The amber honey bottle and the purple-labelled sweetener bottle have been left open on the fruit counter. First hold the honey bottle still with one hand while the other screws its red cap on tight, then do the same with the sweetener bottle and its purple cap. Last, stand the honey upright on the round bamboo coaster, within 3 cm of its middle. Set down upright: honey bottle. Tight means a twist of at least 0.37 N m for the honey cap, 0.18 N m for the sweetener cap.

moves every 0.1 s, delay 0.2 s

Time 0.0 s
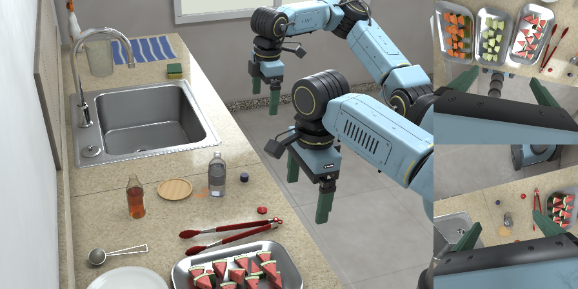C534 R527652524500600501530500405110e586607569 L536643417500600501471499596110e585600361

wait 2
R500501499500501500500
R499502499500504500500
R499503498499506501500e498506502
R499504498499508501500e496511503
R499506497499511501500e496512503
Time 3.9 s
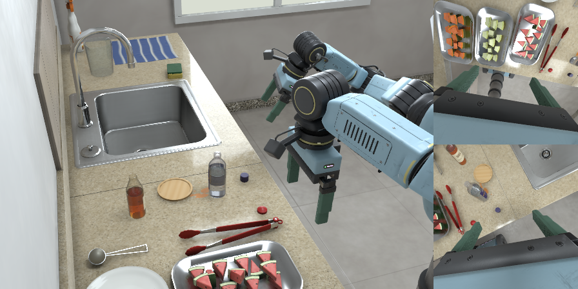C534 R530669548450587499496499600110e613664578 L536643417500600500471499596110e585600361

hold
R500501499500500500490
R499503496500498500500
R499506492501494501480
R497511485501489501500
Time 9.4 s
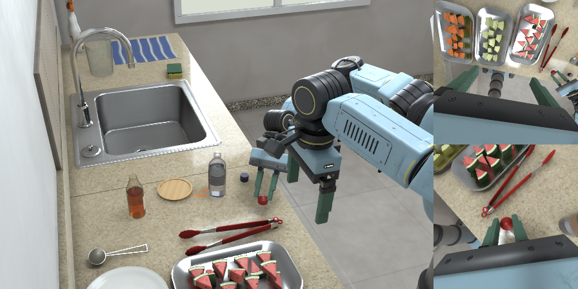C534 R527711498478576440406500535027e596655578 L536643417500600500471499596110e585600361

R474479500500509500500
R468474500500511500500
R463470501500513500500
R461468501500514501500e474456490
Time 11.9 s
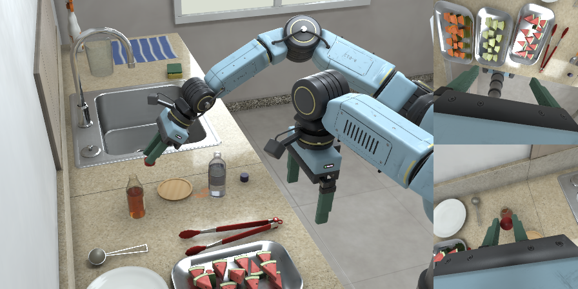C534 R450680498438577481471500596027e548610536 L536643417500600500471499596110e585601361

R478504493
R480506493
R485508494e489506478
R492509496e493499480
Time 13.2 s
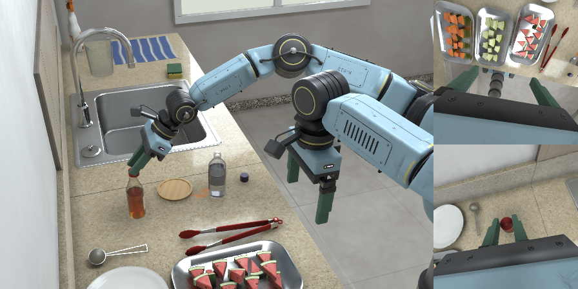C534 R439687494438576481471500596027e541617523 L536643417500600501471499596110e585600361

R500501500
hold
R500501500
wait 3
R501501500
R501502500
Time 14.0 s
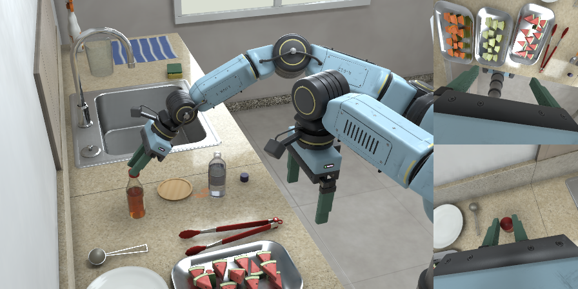C534 R439687494438577481471500596027e541617523 L536643417500600500471499596110e585600361

hold
hold
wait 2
R499498500
R499495500
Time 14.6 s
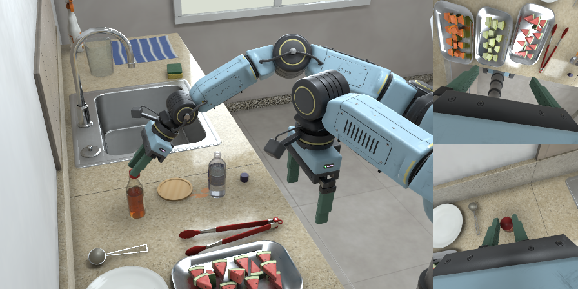C534 R440688494438577481471500596027e541617523 L536643417500600500471499596110e585600361

R499492499
R500489499
R500490500
R500494500
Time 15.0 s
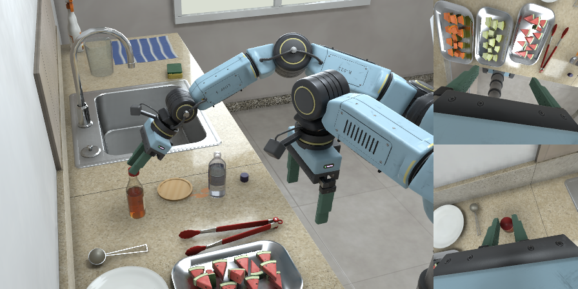C534 R439686493438577481471500596027e541616523 L536643417500600500471499596110e585600361

hold
R499499500
hold
hold
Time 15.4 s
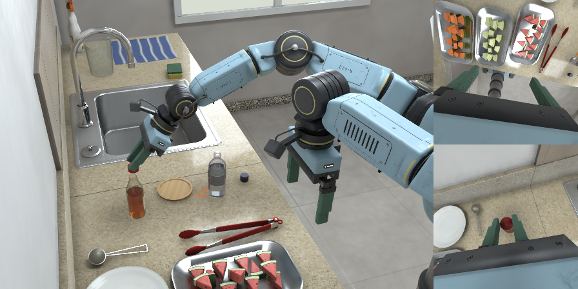C534 R439683493438577481471500596027e541615523 L536643417500600500471499596110e585600361

hold
L500501500
Re501501501 L500503500e500503500
R501499500e502503501 L500506500e500506500
Re502504501 L500509500e500509500
Re502505500 L500510500e500511500
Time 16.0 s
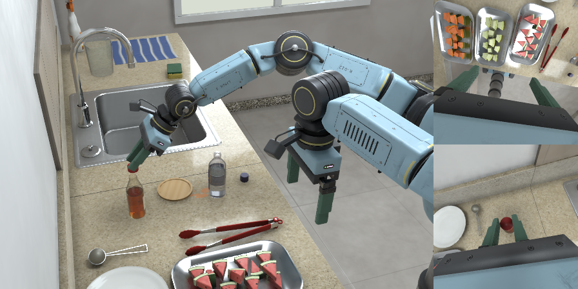C534 R439683493438576481471500596027e541615523 L536643417500600500471499596110e585601360

Re502507500 L500512500e500513500
Re502509501 L500515500e500515500
Re503510501 L500516500e500516500
Re503511500 L500518500e500518500
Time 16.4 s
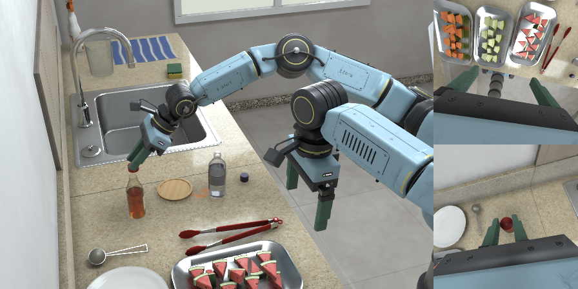C534 R439683494438577481471500596027e542617523 L536647417500600501471499596110e585606360

Re503512500 L500519500e500519500
R500499500e503512500 L500520500e500520500
Re503513501 L500521500e500521500
Re503514501 L500522500e500521500
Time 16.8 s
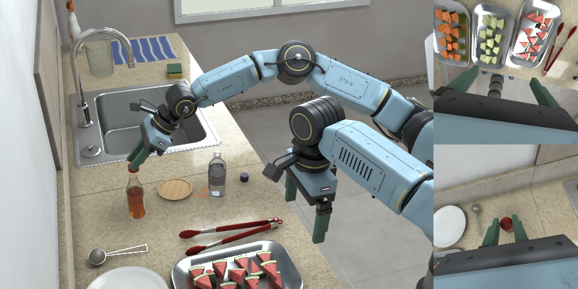C534 R439683494438577482471500596027e544622523 L536654417500600500471499596110e585613360

Re503514501 L500522500e500521499
Re502514500 L500522500e500521499
R501500500e502515500 L500522500e500521499
R501500500e502516500 L500522500e500521500
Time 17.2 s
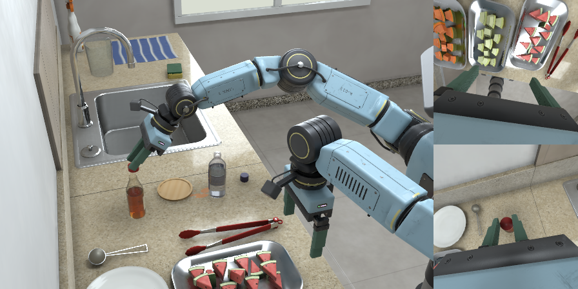C534 R439683493438577482471500596027e545628524 L536665417500600500471500596110e584622360

Re502518500 L500521500e500521500
Re501519500 L500520500e500521500
R500501501e501519499 L500518500e500520501
Re500519498 L500517500e501519501
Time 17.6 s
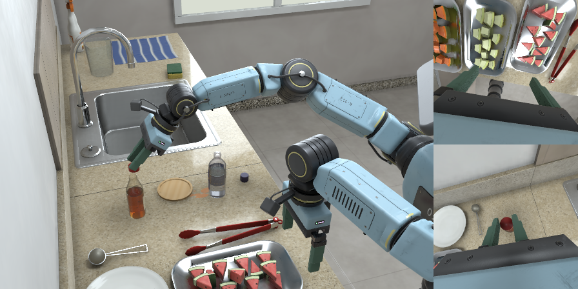C534 R439683493438577481471500596027e546635524 L536674417500600500471499596110e584631360

Re500518498 L500515500e501517501
Re500515498 L500513500e500514501
Re499512499 L500511500e500512500
R500501500e499509499 L500509500e500509500
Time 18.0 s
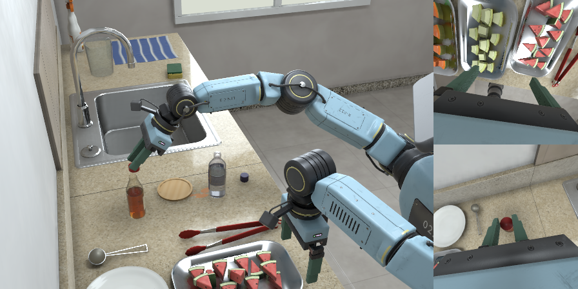C534 R439683494438576481471499596027e546643523 L536682417500600501471499596110e585640360

Re500507499 L500507500e500507500
L500505500
hold
hold
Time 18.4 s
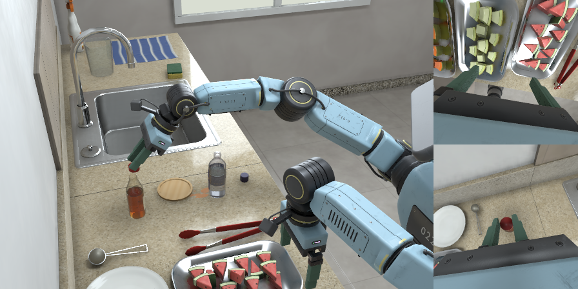C534 R439683494438576482471499596027e546647523 L536686417500600501471499596110e585644361

hold
R500503500
R499505499
R498507499500500499500
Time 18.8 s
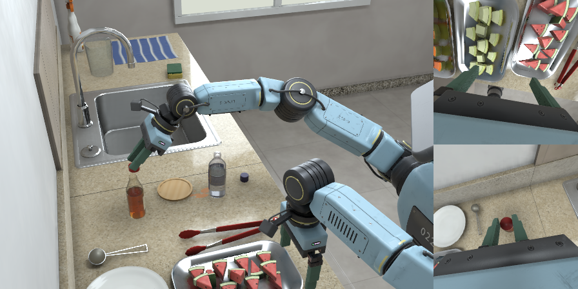C534 R439683493438576481471499596027e546647522 L536686417500600500471499596110e585644360

R497508499
R497508499
R499507499
R500506499
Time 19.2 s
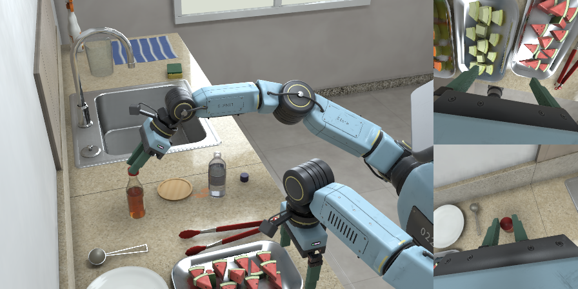C534 R438686493439577482471500596027e545649522 L536686417500600500471499596110e585644360

R500505500
hold
R500502500
R500501500
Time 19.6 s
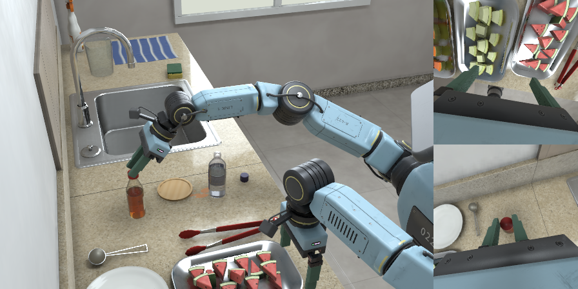C534 R438688493439577481471500596028e545649522 L536686417500600501471499596110e585644360

hold
hold
hold
hold
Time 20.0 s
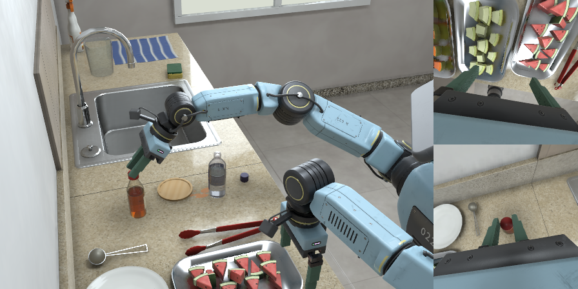C534 R438689493439577481471500596027e545650522 L536686417500600500471499596110e585644360

hold
R499501500
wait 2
R500501500500500500523
Re499503502
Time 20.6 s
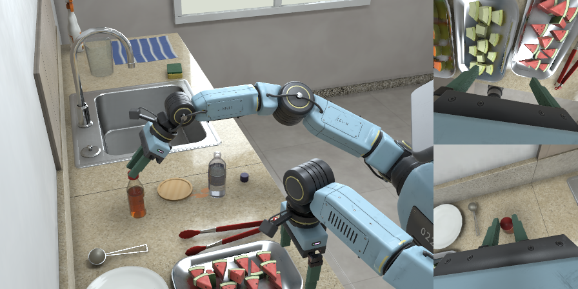C534 R438689493439577481471500596027e545650522 L536686417500600500471499596110e585644360

hold
R499500500
R500498500500500501526
R502496500
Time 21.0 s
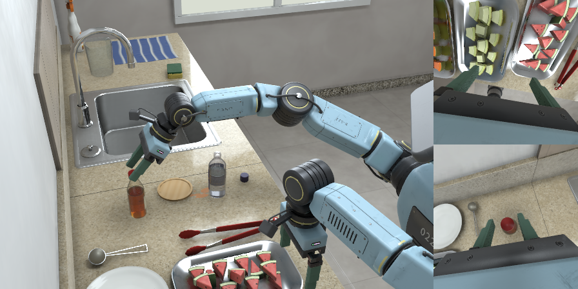C534 R438689493439577481471500596050e544651522 L536686417500600501471499596110e585644360

R504492500500500500513
R510489498499501501500
R518488495499502502500
R527489492499503503500
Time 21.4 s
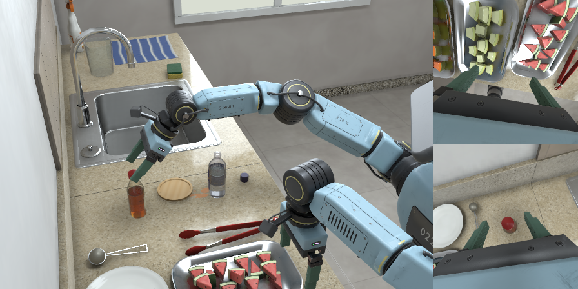C534 R439687493439577481471500596077e545649523 L536686417500600500471499596110e585644360

R532493490499504505507e526477525
R529501491499507509500e524483524
R522509492498510512504e518490518
R510514495497511514500e509497510
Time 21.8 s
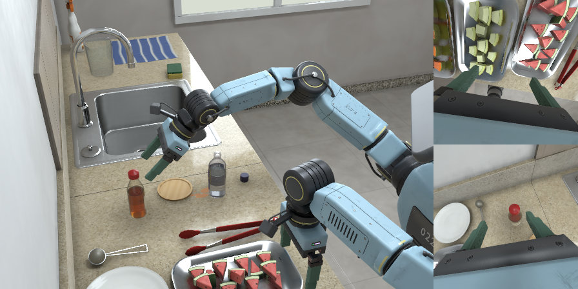C534 R451683490432572484476499597084e554640532 L536686417500600501471499596110e585644361

R499515500498513517500e500503503
R491515504499514519500e491510499
R486516506499515521500e482524499
R484514507500515520500e479529497
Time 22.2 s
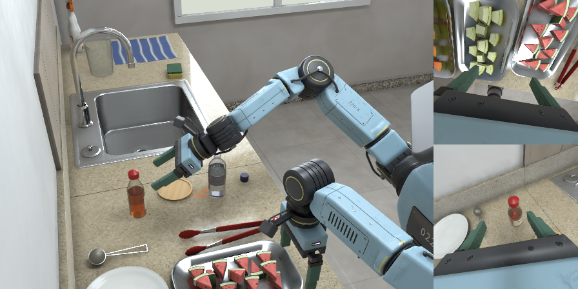C534 R455688489419558493491499600088e558638537 L536686417500600501471499596110e585644361

R486512507501513518503
R491507505501509514500
R495504503501505509500
R497502502500503505500
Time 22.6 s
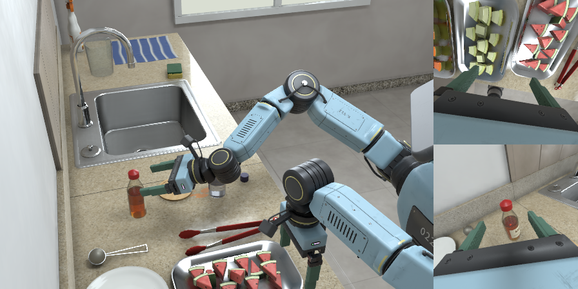C534 R449695491406531512513500599091e551648535 L536686417500600500471499596110e585644360

hold
R500500500
hold
hold
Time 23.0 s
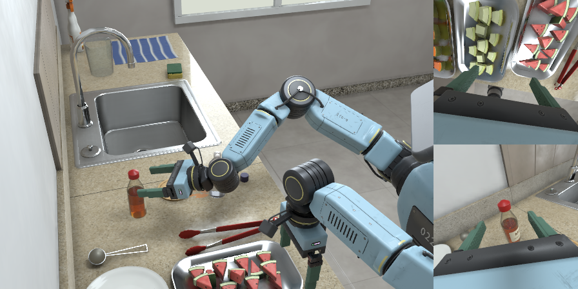C534 R448696492405525516517501599091e548651533 L536686417500600500471499596110e585644360

hold
hold
R500500501
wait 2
R499500500501500500492
R497504501
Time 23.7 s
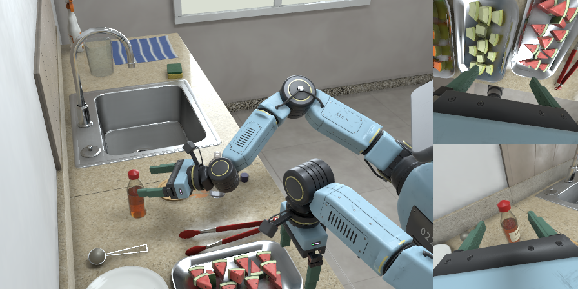C534 R448696492405526516516501599091e548651533 L536686417500600501471499596110e585644360

R494509501501500499485
R489518502
R485524503500500500491
R483524503500500500500
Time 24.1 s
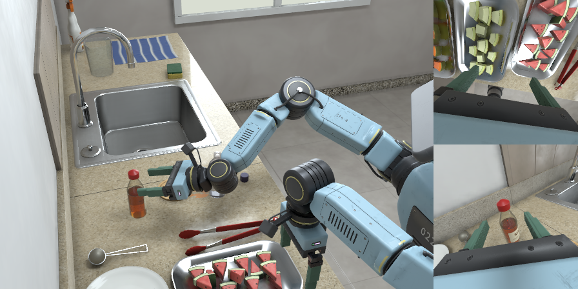C534 R447697492405525516517500599076e548652532 L536686417500600501471499596110e585644360

R484520503500500500496
R486514503
R488509502
R491504501
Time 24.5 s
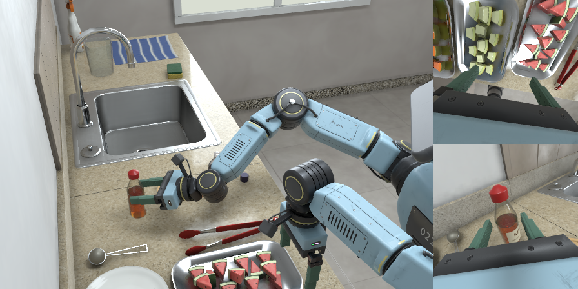C534 R440708493405526516517500599062e543658528 L536686417500600500471499596110e585644360

R495502501
R498501501
hold
hold
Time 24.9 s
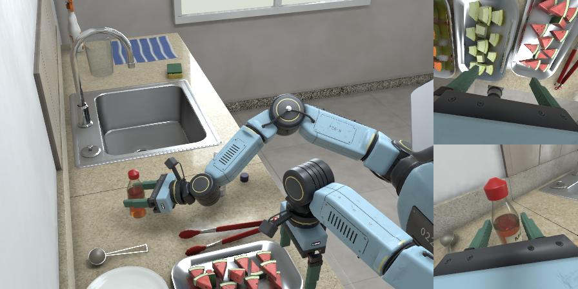C534 R436710494405526516517500599062e542661526 L536686417500600500471499596110e585644360

R500500500500500500460
R500500500500500500460
R500500500500500500460
R500500500500500500460
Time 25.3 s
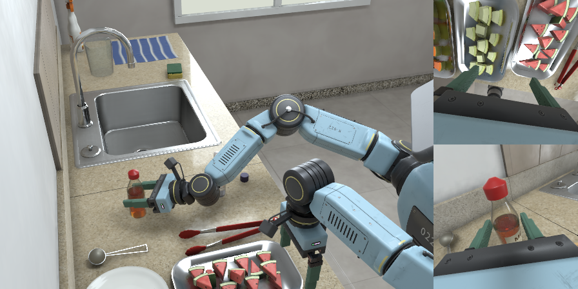C534 R436710494405526516517500599054e542661526 L536686417500600500471499596110e585644360

R500499500500500500490
R500496500500500500490
R500490500500500500490
R500482500
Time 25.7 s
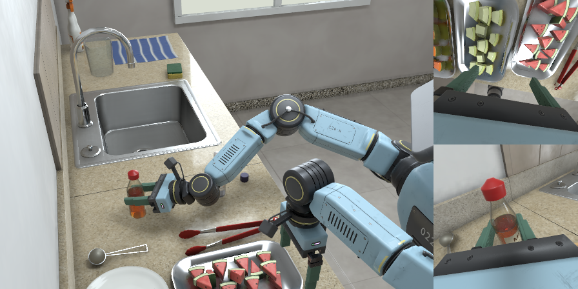C534 R435710494405526516517500599044e542661526 L536686417500600500471499596110e585644360

R501476500
R501477500
R500482500
R500490500
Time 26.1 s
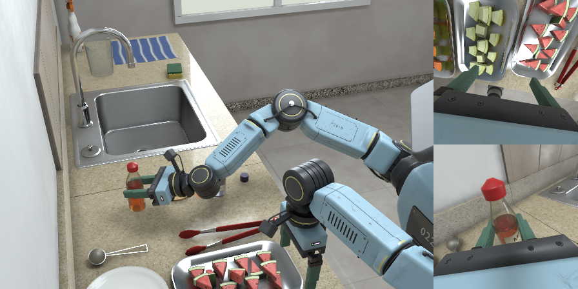C534 R436703494405526516516500599044e543657526 L536686417500600500471499596110e585644360

R500496500
hold
hold
R503498499 L500498500500496500496
R507495497500499500500 L500495500500491500492
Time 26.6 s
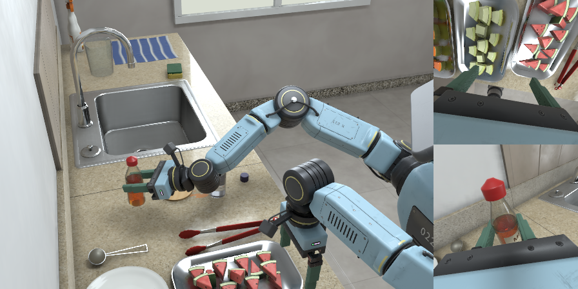C534 R436699494405526516516500599044e544655527 L536686417500600500471499596110e585644360

R514491494500498500500 L501492500499484500500
R521487491500497500500e510485509 L501488499499476500496
R528482487500496500500 L501484499500466500500
R534478485500495500500 L501481499500460500496
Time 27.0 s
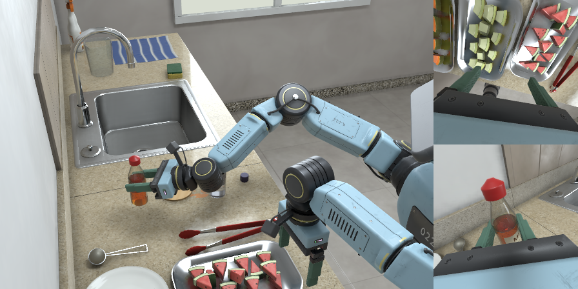C534 R439697493405526515515500599044e545653529 L536684417500600500458500591102e585643361

R540475483499494500500 L500479499500456500500
R543475480499493500500 L500478500500455501496e511482510
R544477476500492500500 L501478499500454501500e511481511
R543481473500491500500 L501478499500454500496e510483511
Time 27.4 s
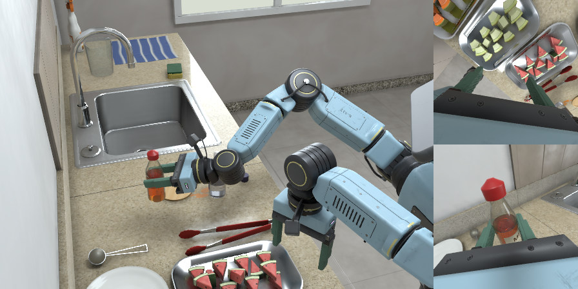C534 R453688487404526508508500600044e553645536 L537677416500600500416500555094e588637364

R541487468500489500500 L500478499500454500500
R540493464500487500500 L500479499499454500496
R539498460500485500500 L501479499499455500500
R538502457500483500500 L501479499500455501495
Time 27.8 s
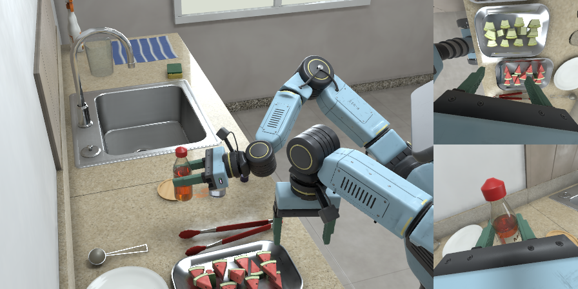C534 R472680477404526495494500600044e560640541 L537667416500600500401500489086e592630369

R538504454501482500500 L500481500500454501500
R538506454501482500500e494505497 L500484499500454500496e508489514
R538506454500483501500e491507495 L500489499500455500500
R538507455500483500500e490505491 L500493499499455500496
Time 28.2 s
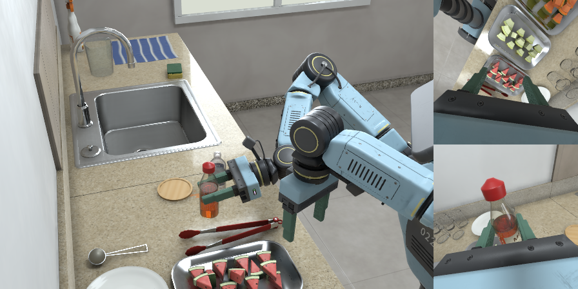C534 R487681462407526475474500597044e561638542 L537659416500600500423500436077e595625374

R539506455500482500500e488508490 L501496499499454500500
R539506455500482500500e487507488 L501498499500454501496
R539506456500482500500 L501500500500454500500
R539506456500483501500 L501500499500454500496
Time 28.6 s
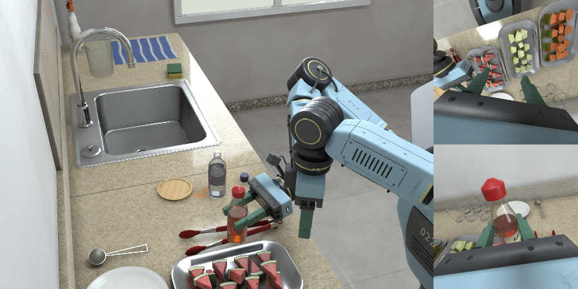C534 R504683443416526452451500587044e557641538 L537655416500600500481500402069e598621379

R537506459500484501500e486505478 L500500499500455500500
R535505462500485500500e485510481 L501500499499455500496
R528504470500488500500 L500500500499454500500
R522503477500491500500 L500500500500454501500e504498503
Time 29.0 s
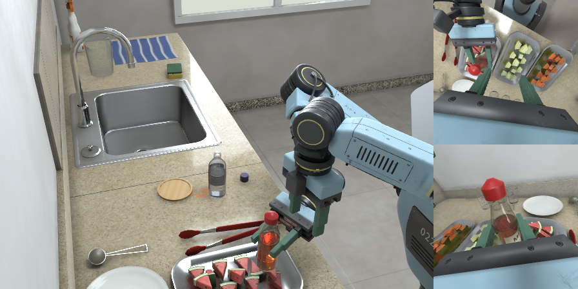C534 R524686422433526431428500570044e551642529 L537655415500600500554500416061e601619381

R515501484500493500500 L501500499500455501500
R509501490500496500500 L501500499500457500500e500500499
R504500496500498500500 L501500500499463500500
L500501500500470500497e498501496
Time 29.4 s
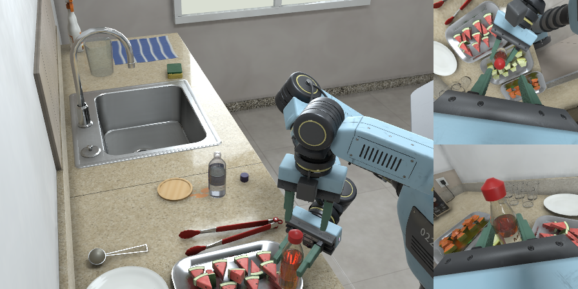C534 R534688413443526422419500559044e548644523 L537655415500600500592500461057e603617383

L500500500500480500497
L500500499500488500500
L500500500500494500500
hold
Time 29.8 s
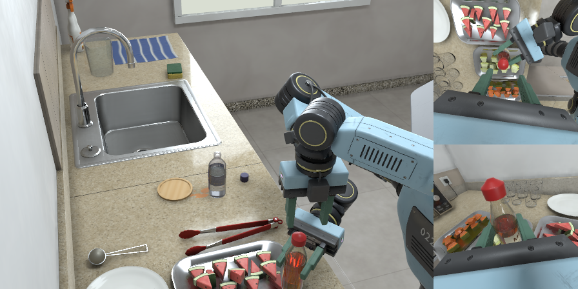C534 R535688411445526421418500557044e548644522 L538655415500600500599500511054e603618382

hold
hold
L499504501500500500490
R500500500 L497510502500500500486
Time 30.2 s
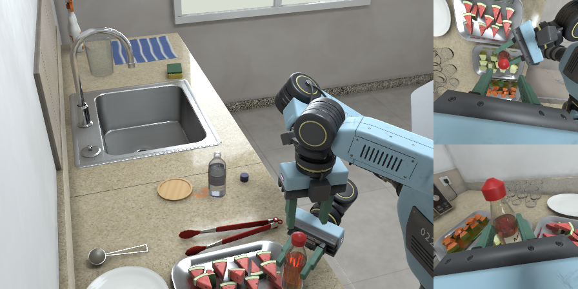C534 R535688411445526421418500557044e548644522 L538655415500600500598500518054e603617382

L495517503
L494522503
L496522503
L498519501
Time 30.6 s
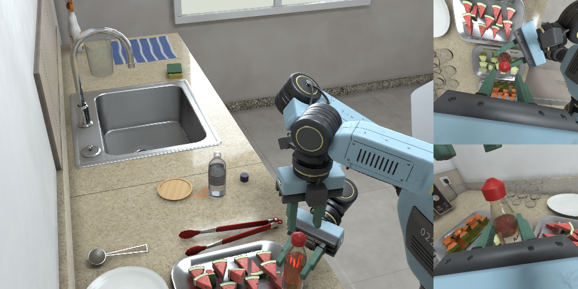C534 R535688411445526421418500557044e548644522 L536659415500600500598500518040e602618382

L499512500
L500507500500500500497e497503495
Le497503496
L500502500
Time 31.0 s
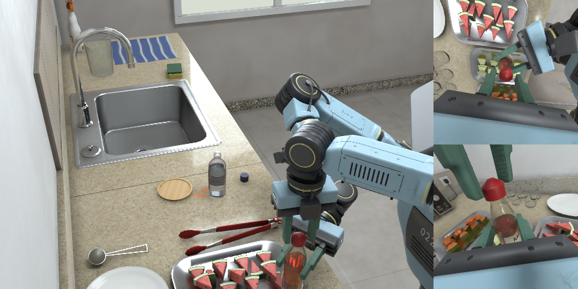C534 R535688411445526421418500557044e548644522 L535667416500600500598500518040e601619381

L500500500
L500500500500500500463
hold
L500500500
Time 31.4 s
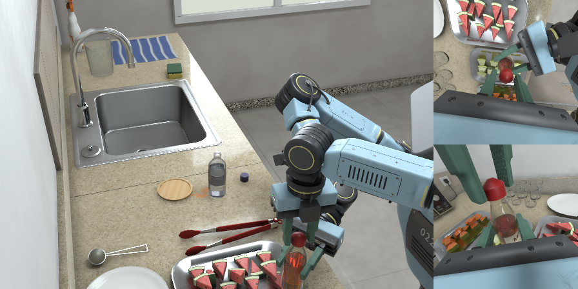C534 R535688411445526421418500557044e548644522 L535668416500600500598500518037e600620380

hold
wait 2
L500500500500511500500
L500500500500523500500
L500500500500536500500
